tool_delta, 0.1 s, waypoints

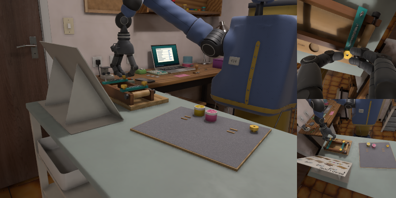R -117 231 1145, 0 100 0, -78 0 63, 14, tips 0 -19 158, 15 18 160, -15 17 160. Base. Camera 319, 0 29 96, 100 0 0

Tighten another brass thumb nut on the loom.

R501500501500500561486t500511494i500489494m500490495
